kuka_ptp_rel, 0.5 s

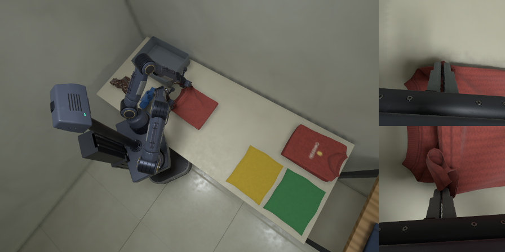R joints -51 72 13 82 -38 55 55, 311 208 74, 7 -11 -99, 51 -85 13, 2. L joints -6 44 -28 108 -36 1 53, 526 324 76, 42 12 -90, 51 -85 13, 3. Torso joints 549. Base. Camera 363 -446 1341, 1 33 -94, 91 -40 -13

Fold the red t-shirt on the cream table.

R: PTP_REL {A1 -3.15, A2 8.29, A3 -0.01, A4 -7.31, A5 -1.43, A6 1.47, A7 2.74}
R: GRIP(3.1)
L: PTP_REL {A1 7.77, A2 4.16, A3 1.24, A4 -0.01, A5 -1.71, A6 -8.36, A7 -1.75}
L: GRIP(3.7)
